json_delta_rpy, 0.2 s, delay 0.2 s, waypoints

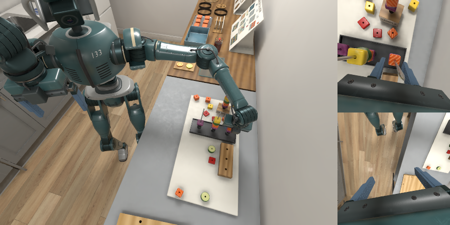R 416 -2 1292, 0 0 -100, 0 100 0, 110. L 400 614 960, -27 14 -95, 47 88 0, 46. Base. Camera 742 250 1659, -57 9 -81, 18 98 -1

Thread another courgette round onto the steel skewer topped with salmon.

{"right": {"position": {"x": 0.4, "y": -0.4, "z": -0.1}}, "left": {"position": {"x": 52.4, "y": -87.6, "z": -11.3}, "rotation": {"roll": 1.4, "pitch": 2.6, "yaw": -22.3}, "grip": 0.44}, "base": {"forward": 0.0, "left": -0.2, "turn_left": 0.0}}
